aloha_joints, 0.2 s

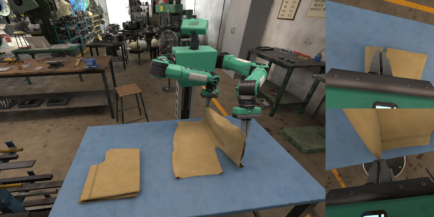R joints 104 12 -104 116 98 -77 100, 411 27 958, 0 -5 -100, 1 -100 5, 4. L joints 95 9 -87 53 -103 78 46, 832 48 1060, 39 -4 -92, 1 -100 5, 3. Torso joints 616. Base. Camera 1361 -388 1564, -84 8 -54, 11 99 -1
[1.664, 0.165, -1.518, 0.926, -1.790, 1.359, 0.795, 0.03, 1.808, 0.218, -1.814, 2.027, 1.710, -1.350, 1.751, 0.04, 0.616, 0.000, 0.000, 0.000]

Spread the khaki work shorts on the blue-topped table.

[1.679, 0.076, -1.542, 0.850, -1.809, 1.382, 0.797, 0.02, 1.804, 0.289, -1.809, 2.079, 1.686, -1.322, 1.739, 0.01, 0.616, 0.000, 0.000, 0.000]
